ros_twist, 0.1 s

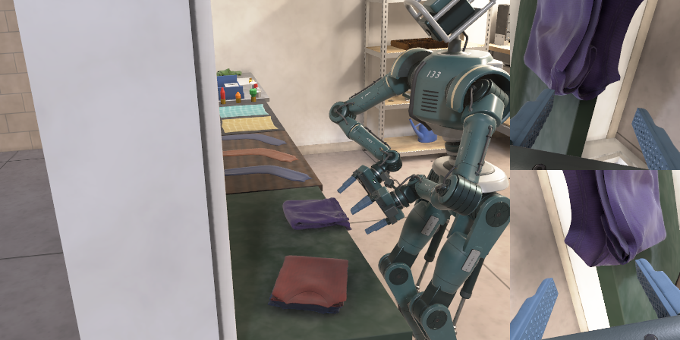R 338 -83 816, 82 16 -54, 55 -1 83, 80. L 349 93 816, 83 -18 -54, -55 -2 -84, 80. Base. Camera 871 1556 1555, -12 -93 -34, -99 15 -5

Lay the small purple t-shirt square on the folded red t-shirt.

right_twist: {linear: {x: 0.009, y: 0.001, z: -0.024}, angular: {x: 0.00, y: -0.53, z: -0.01}}
right_gripper: {position: 0.080}
left_twist: {linear: {x: 0.013, y: 0.001, z: -0.020}, angular: {x: 0.02, y: -0.58, z: 0.01}}
left_gripper: {position: 0.080}
cmd_vel: {linear: {x: 0.000, y: 0.000}, angular: {z: 0.00}}
